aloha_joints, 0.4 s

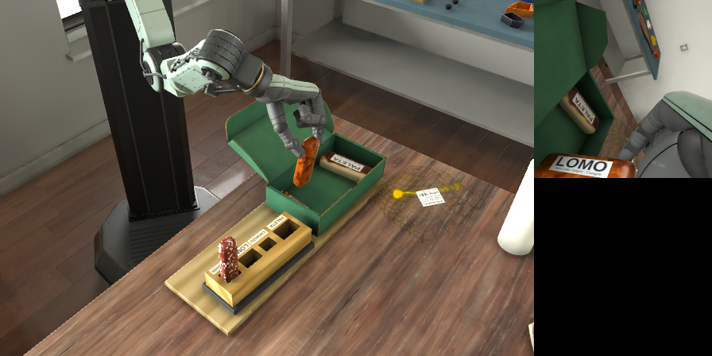R joints -16 35 92 44 -99 -97, 657 313 187, 49 27 -83, -49 87 0, 20, tips 20 29 148, 20 83 150, 8 53 76, -14 51 68. Torso joints 717. Base. Camera 1450 14 843, -72 19 -67, 26 97 0
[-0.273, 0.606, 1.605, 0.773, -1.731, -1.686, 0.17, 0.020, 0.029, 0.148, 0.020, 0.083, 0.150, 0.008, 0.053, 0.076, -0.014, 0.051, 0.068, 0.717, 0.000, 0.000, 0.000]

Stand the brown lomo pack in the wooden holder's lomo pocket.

[-0.143, 0.696, 1.501, 0.849, -1.776, -1.803, 0.04, 0.020, 0.036, 0.148, 0.021, 0.078, 0.148, 0.008, 0.053, 0.077, -0.014, 0.051, 0.068, 0.717, 0.000, 0.000, 0.000]
